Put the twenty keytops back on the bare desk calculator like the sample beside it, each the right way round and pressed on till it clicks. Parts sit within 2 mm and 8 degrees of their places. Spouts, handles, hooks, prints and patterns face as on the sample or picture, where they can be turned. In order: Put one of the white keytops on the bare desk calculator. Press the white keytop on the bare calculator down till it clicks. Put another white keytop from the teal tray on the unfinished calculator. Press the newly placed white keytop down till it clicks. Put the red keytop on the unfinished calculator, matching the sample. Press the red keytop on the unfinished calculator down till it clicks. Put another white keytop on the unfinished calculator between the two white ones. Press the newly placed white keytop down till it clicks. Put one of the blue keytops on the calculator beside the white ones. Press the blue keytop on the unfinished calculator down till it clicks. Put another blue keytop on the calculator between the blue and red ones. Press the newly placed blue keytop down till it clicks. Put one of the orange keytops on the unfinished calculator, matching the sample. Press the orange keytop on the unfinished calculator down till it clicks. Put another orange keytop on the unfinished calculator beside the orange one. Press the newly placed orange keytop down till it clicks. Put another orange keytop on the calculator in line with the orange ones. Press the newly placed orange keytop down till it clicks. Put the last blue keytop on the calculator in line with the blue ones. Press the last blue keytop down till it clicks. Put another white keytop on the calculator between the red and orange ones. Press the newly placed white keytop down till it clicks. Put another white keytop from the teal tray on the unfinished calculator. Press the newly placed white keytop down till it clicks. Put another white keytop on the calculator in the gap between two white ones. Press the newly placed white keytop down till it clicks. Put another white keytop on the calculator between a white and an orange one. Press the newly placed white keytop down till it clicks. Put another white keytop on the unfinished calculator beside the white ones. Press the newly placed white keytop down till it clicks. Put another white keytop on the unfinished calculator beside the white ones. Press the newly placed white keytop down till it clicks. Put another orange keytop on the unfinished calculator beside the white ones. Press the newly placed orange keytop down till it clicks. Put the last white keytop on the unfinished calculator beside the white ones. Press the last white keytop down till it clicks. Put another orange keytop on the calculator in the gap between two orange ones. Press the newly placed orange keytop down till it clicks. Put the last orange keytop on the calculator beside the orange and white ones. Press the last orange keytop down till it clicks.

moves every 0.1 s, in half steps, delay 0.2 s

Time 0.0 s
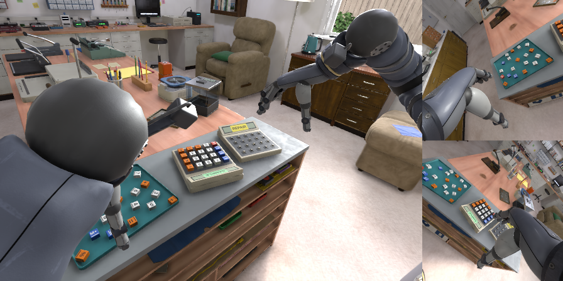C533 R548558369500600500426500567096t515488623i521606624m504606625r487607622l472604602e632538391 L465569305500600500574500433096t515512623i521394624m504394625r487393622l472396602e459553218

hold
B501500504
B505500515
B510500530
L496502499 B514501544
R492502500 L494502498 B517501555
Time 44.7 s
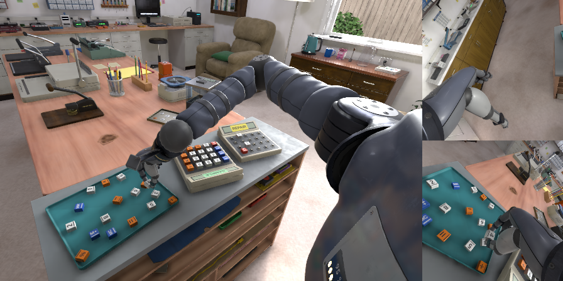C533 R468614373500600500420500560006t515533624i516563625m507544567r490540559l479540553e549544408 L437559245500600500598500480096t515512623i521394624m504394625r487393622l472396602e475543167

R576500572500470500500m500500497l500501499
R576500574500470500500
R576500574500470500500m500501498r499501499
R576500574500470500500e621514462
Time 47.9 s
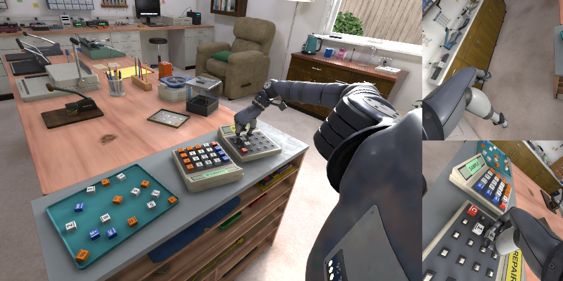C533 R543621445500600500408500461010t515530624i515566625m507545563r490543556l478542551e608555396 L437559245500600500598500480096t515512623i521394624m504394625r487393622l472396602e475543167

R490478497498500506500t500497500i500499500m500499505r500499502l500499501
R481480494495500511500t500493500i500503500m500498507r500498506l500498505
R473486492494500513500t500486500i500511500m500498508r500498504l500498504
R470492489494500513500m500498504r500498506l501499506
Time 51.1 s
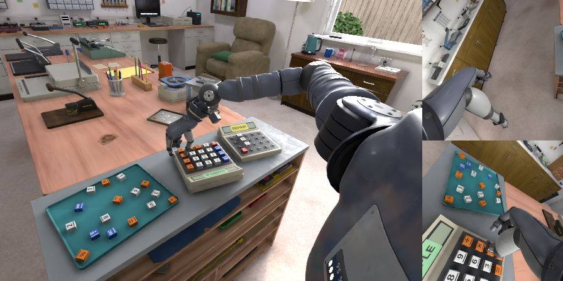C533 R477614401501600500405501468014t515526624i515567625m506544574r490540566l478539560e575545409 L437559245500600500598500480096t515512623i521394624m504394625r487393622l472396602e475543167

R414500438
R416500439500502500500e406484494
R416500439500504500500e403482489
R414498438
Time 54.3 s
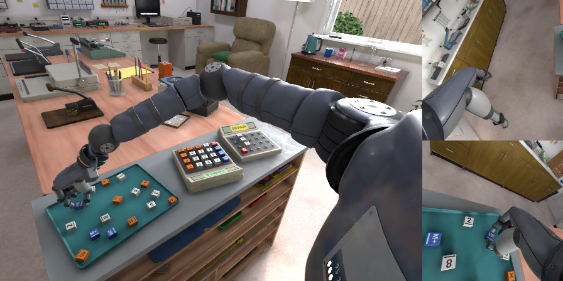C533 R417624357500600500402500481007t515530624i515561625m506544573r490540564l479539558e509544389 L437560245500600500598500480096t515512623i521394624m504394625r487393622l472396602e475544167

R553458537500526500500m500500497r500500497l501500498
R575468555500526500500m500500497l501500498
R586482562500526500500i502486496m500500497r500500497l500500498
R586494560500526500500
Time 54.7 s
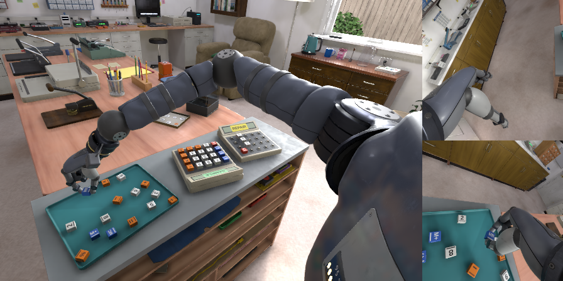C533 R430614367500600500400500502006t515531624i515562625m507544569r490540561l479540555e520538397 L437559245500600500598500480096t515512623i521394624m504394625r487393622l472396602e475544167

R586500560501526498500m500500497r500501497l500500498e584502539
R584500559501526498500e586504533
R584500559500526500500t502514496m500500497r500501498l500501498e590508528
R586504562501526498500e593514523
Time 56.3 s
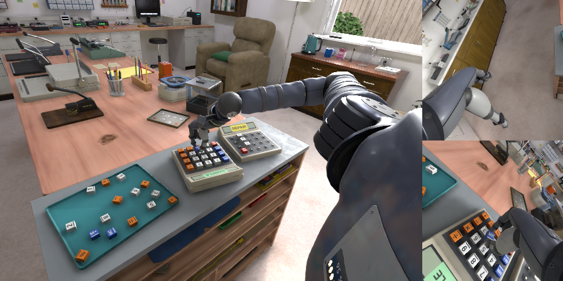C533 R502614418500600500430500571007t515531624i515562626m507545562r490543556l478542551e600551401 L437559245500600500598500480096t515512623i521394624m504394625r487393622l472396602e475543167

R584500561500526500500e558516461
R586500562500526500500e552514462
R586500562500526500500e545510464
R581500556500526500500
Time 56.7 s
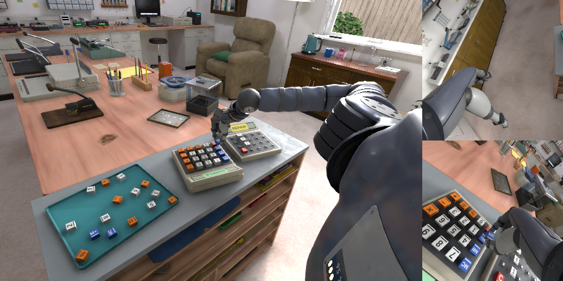C533 R520614431500600500445500583007t515531624i515562626m507545562r490543556l478542551e613554393 L437559245500600500598500480096t515512623i521394624m504394625r487393622l472396602e475543167

R562500542500522500500
R537500528501518498500
R517500514501510498500
hold
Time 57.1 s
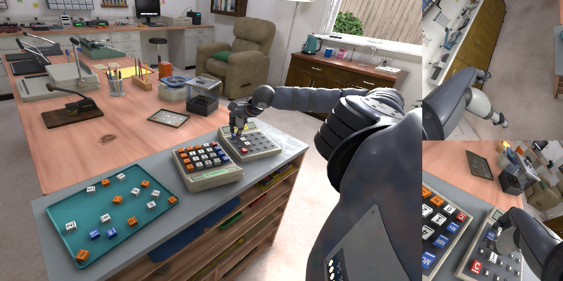C533 R534614441500600500460500592007t515531624i515562626m507545562r490543556l478542551e619555387 L437559245500600500598500480096t515512623i521394624m504394625r487393622l472396602e475543167

hold
hold
R498512499
R498524499
R498526499
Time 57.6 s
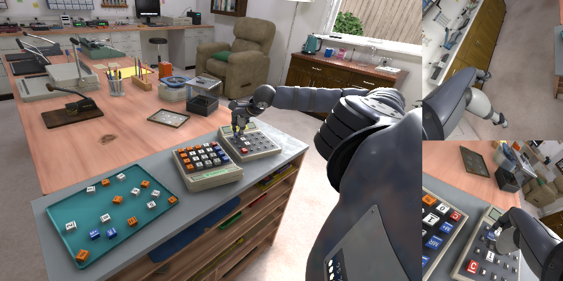C533 R535615441500600500461500592007t515531624i515562626m507545562r490543556l478542551e619555388 L437559245500600500598500480096t515512623i521394624m504394625r487393622l472396602e475543167

R498522499
R501520498
R500516500t501510497i502489497
R500510500t500504499i500496499
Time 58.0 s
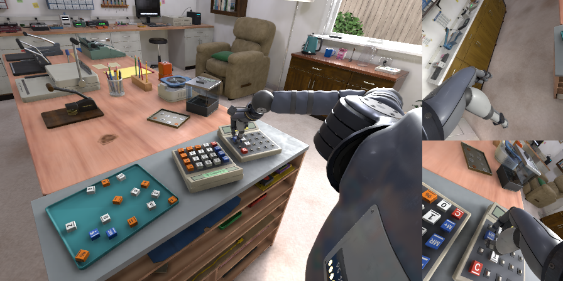C533 R534620441500600500461500592007t515531624i515562626m507545562r490543556l478542551e618555388 L437559245500600500598500480096t515512623i521394624m504394625r487393622l472396602e475543167

R500504500t500499500i500501500
Rt500498500i500502500e501508498
R500498500t500497500i500503500
R500490500t500496500i499504500
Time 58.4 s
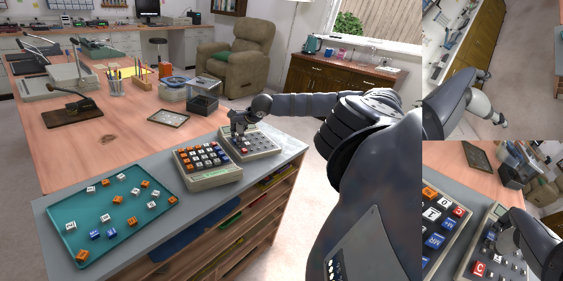C533 R534621441500600500461500592010t515530624i515563626m507545562r490543556l478542551e618556388 L437559245500600500598500480096t515512623i521394624m504394625r487393622l472396602e475543167

R499480502502500501500
R500478508506500502500t500499500i500503500m500499505r500498504l501498503
R499480518511500505500t500498500i500502499m500499504l501497505
R494486525513500506500t500490500i500510499m500499508r500498507l501498506
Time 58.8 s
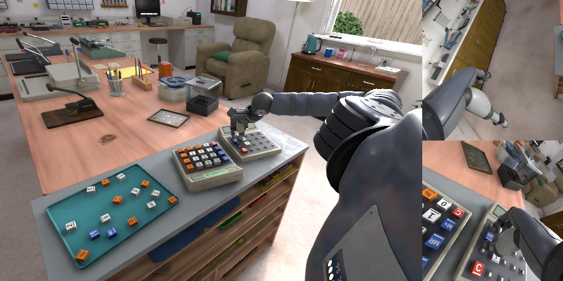C533 R534618442500600502461498592015t515526624i515567626m507545563r490543556l478542551e618556388 L437559245500600500598500480096t515512623i521394624m504394625r487393622l472396602e475543167

R489490528513500506500t500489500i500510500m499500505r500500504
R489496524510500503500m499500506r500500502l500500504
R493502517506500502500m500500504r500500502l500500502
R498512508m500500503r500500502l500500502
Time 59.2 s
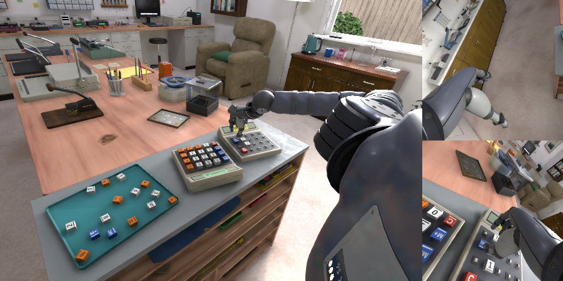C533 R532616448496599510461489591029t515517624i515577626m506544571r490541562l479540557e617557388 L437559245500600500598500480096t515512623i521394624m504394625r487393622l472396602e475543167

R499520502
R499526502r500500502
R502536501e496512501
R503542503r500499501e499516497
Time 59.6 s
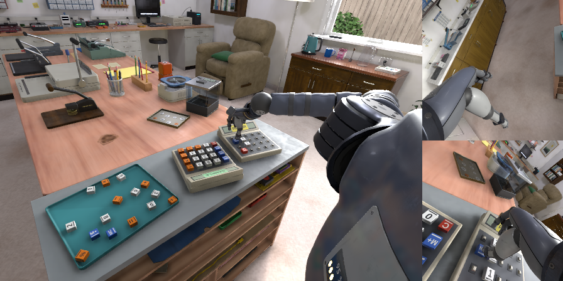C533 R532617449495599512461487591031t513515624i515578626m506544574r490541565l478539559e616557389 L437559244500600500598500480096t515512623i521394624m504394625r487393622l472396602e475543167

R505540506500502500500t503499501r500499501
R505526506t505499502
R506510506501502498500t505503502i500495500
R505494510492502493500t504509501i500494499
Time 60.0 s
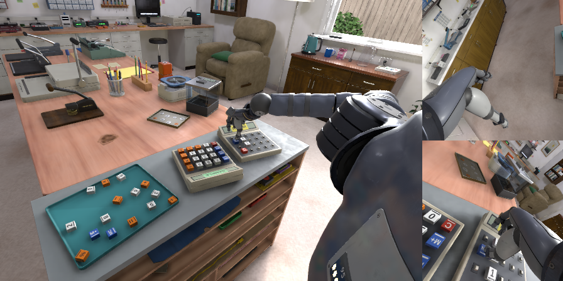C533 R531618448495599510460488591029t511517623i515578626m506544574r490540566l478540559e616557389 L437559244500600501598500480096t515512623i521394624m504394625r487393622l472396602e475543167

R500480506481500492500i500494499
R488474492487492494500t500505500i500494500
R477480474496482499500t500503500
R460490452500472500500i500496500
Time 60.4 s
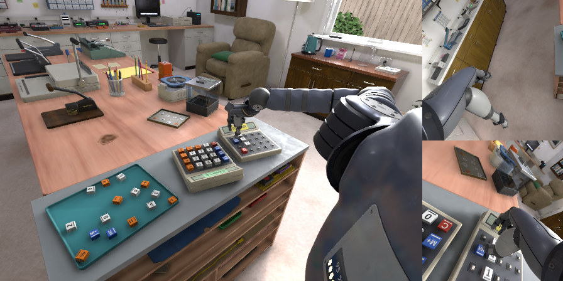C533 R531615448500600501459500591018t516525625i515572625m506544574r490540566l478540559e614554392 L437559245500600500598500480096t515512623i521394624m504394625r487393622l472396602e475543167

R445498433500466500500t500504499i500497499e492502506
R437502426500466500500t500509498i501492498m500500498r500500498l501500499
R434500423500466500500t500503499i500497499m500500501r500501500l501500500
R436500424500464500500t500506499i501494499m500500499r500500498l500500499
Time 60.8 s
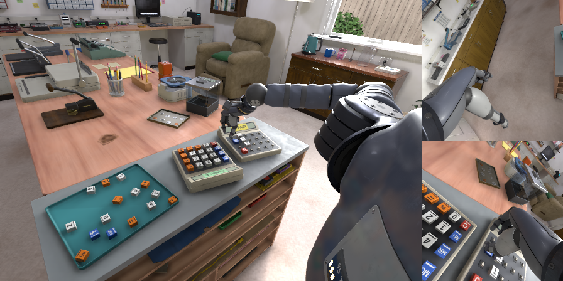C533 R522614438500600501441500581014t516527624i515568625m506544574r490540566l478540559e612554393 L437559245500600500598500480096t515512623i521394624m504394625r487393622l472396602e475543167

R436500424498464499500t499495501i499503501m500500501r500500501l500500501e466494523
R436500424498466499500m500500501e463496524
R436500424499466502500e459490525
R435500426499464502500e450488526
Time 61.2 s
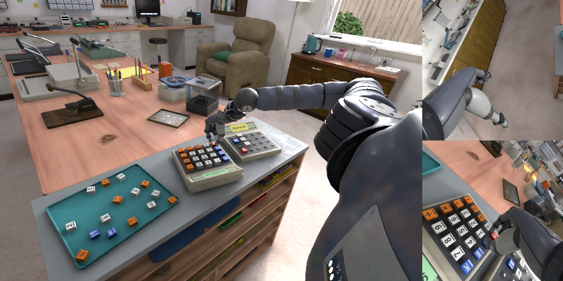C533 R506614419501600500420500561011t515529624i515566625m506543574r490540566l479539559e605552398 L437559245500600500598500480096t515512623i521394624m504394625r487393622l472396602e475543167

R436500424500464500500e446492527
R436500424500466500500
R435500426500466500500
R438502424498466499500
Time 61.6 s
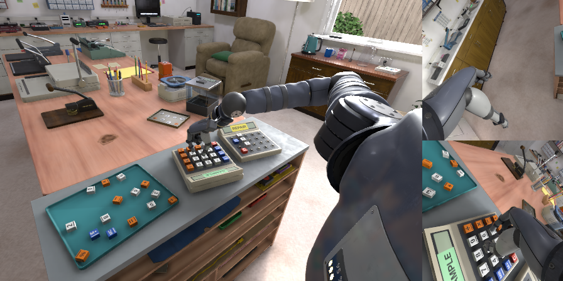C533 R494614405500600501409500541014t515526624i515567625m506543574r490540566l479539560e593549404 L437559245500600500598500480096t515512623i521394624m504394625r487393622l472396602e475543167

R436500424498466499500
R435500426499464502500
R435500426499464502500
R436500424500466500500
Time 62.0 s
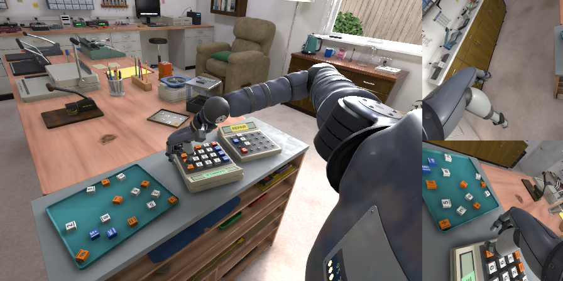C533 R478614386500600501401500512014t515526624i515567625m506543574r490540566l479539560e576545409 L437559245500600500598500480096t515512623i521394624m504394625r487393622l472396602e475543167

R436500424500466500500e406482500
R435498426500466500500e407480496
R435498426499466502500e407480490
R438500424500464500500e409484484
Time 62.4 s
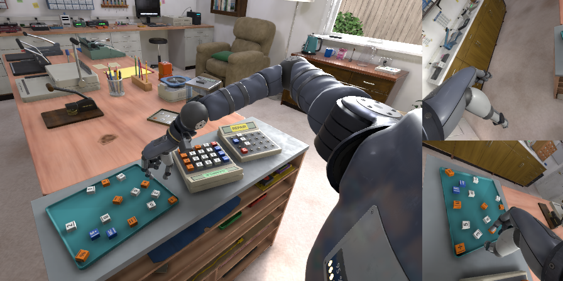C533 R464614370500600501401500486014t515526624i515567625m506543574r490540566l479539560e555542409 L437559245500600500598500480096t515512623i521394624m504394625r487393622l472396602e475543167

R438500424500464500500e408486478
R435502426500466500500e408490472
R436504424497466501500e407490463
R438512424497466501500e409502457
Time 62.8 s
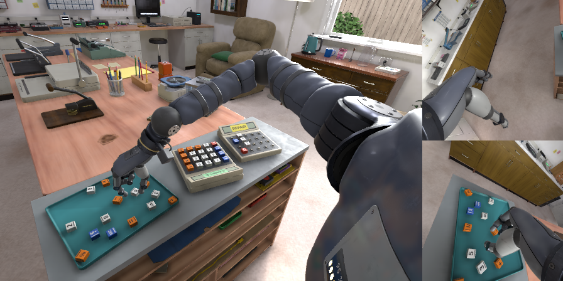C533 R450614353500600501408501460014t515526624i515567625m506543574r490540566l479539560e534539404 L437559245500600500598500480096t515512623i521394624m504394625r487393622l472396602e475543167

R438514429500466500500
R454516446500470500500
R473516466499478502500
R490510486499488502500
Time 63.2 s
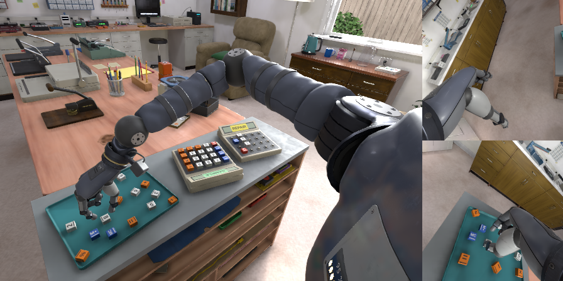C533 R438617339501600500419501441014t515526624i515567625m506543574r490540566l479539560e517540395 L437559245500600500598500480096t515512623i521394624m504394625r487393622l472396602e475543167

hold
hold
hold
hold
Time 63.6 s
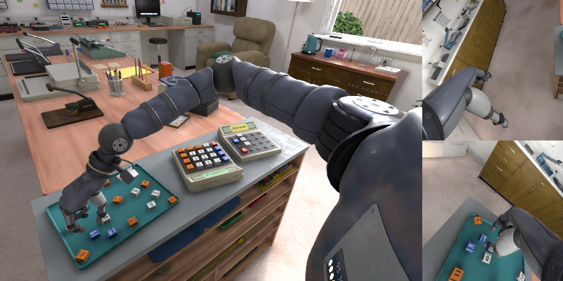C533 R436619337500600500424500435014t515526624i515567625m506543574r490540566l479539560e515542394 L437559245500600500598500480096t515512623i521394624m504394625r487393622l472396602e475543167

hold
R499512502
R499524502
R500534500
R500536500
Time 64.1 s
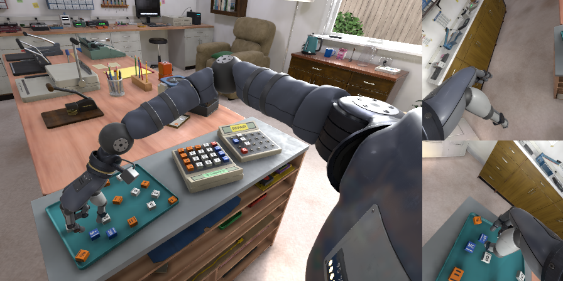C533 R436620337500600500424500435014t515526624i515567625m506543574r490540566l479539560e515544394 L437559245500600500598500480096t515512623i521394624m504394625r487393622l472396602e475543167

R500528500
R500518500t500505500i500497500
R500510500i500496500
Rt500505500i500496500
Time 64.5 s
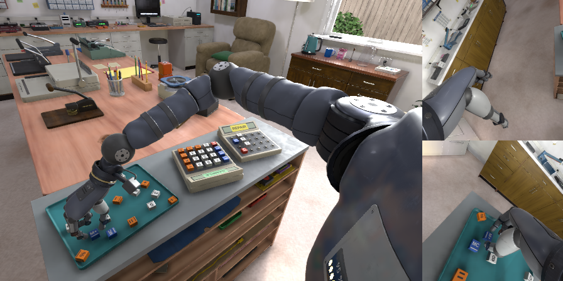C533 R436627337500600500424500435014t515526624i515567625m506543574r490540566l479539560e514547393 L437559245500600500598500480096t515512623i521394624m504394625r487393622l472396602e475543167

Rt500504500i500496500
Rt500501500i500498500
R500498500t501507498i501493498m500500498r500500499l500500499
R500492500t502512496i502488496m500500497r500500497l500500497e498490499
R500478500t502514495i502487495m500500497l501500497
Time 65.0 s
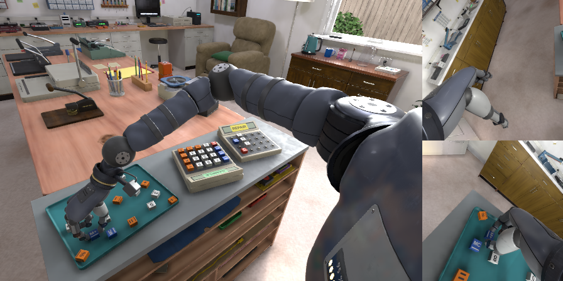C533 R436628337500600500424500435008t515531625i515563626m506543574r490540566l479540559e514547393 L437559245500600500598500480096t515512623i521394624m504394625r487393622l472396602e475543167

R502466501500502500500t501514496i502487496m500500497r500500497
R512454510500506500500m500500497r500500497l501501498
R525450522500506500500m500500497l500500498
R545458543500506500500m500500497r500500497l500500498
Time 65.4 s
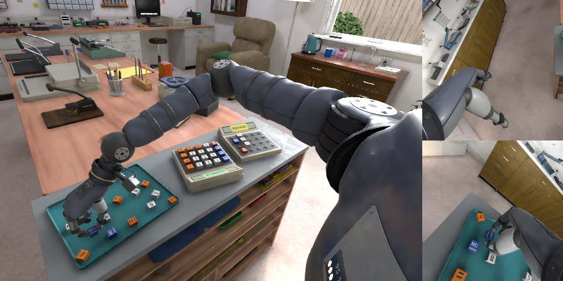C533 R436622337500600500423500436006t515532624i515562625m506544571r490540563l479540557e516543395 L437559245500600500598500480096t515512623i521394624m504394625r487393622l472396602e475543167

R565470562500506500500m500500497r500500497l500500498e579480543
R574482571500506500500
R574492571500504500500i502486496m500500497r500501497l500501498
R575500569501504498500
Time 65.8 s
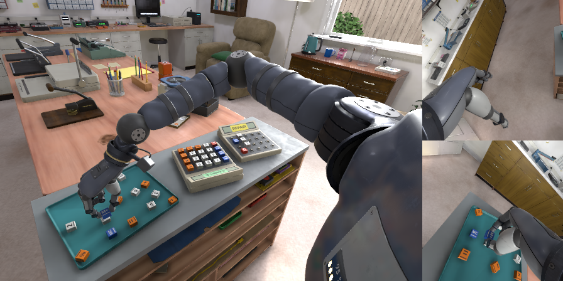C533 R449614350499600500420500440006t515532624i515563625m506544567r490540559l479540554e532539403 L437559245500600500598500480096t515512623i521394624m504394625r487393622l472396602e475544167

R575502569501506498500
R574500571501506498500m500501498r499501499l500501498
R574500571498506499500
R572500571500506500500
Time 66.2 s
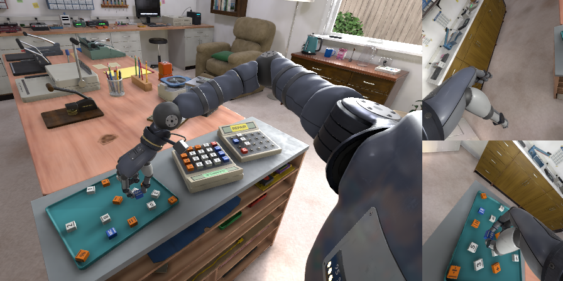C533 R463614363500600501418500443006t515532624i515562625m507544565r490541557l479541552e554542409 L437559245500600500598500480096t515512623i521394624m504394625r487393622l472396602e475544167

R573500569501504498500r500502499
R573500569501504498500
R575500569500506500500
R574500571500506500500
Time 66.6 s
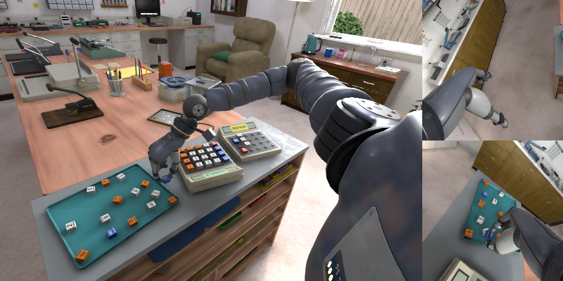C533 R479614378500600500416500446007t515532624i515562625m507545563r490542556l478542551e576546409 L437559245500600500598500480096t515512623i521394624m504394625r487393622l472396602e475544167

R574500571501506498500
R572500571501506498500
R572500571500506500500e568518471
R572500571500506500500e562524469
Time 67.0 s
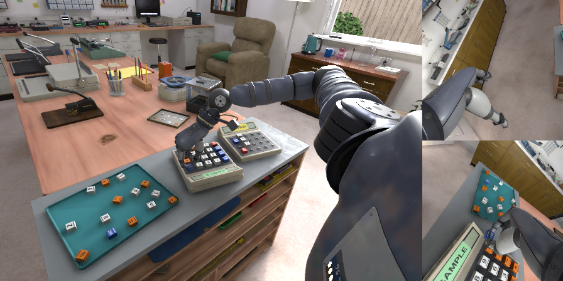C533 R495614393500600500413500450007t515532624i515562625m507545563r490543556l478542551e594548404 L437559245500600500598500480096t515512623i521394624m504394625r487393622l472396602e475544167

R573500569501504498500
R575502569501504498500
R572500571500506500500
R572500571500506500500
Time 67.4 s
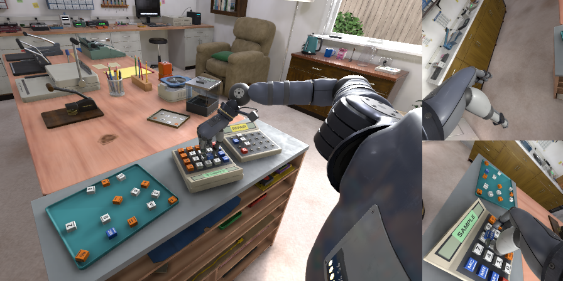C533 R514614410500600500411500454007t515532624i515562625m507545563r490543556l478542551e606552397 L437559245500600500598500480096t515512623i521394624m504394625r487393622l472396602e475543167

R572500571501506498500
R574500571501506498500e522512482
R571500568501506498500
R552500549
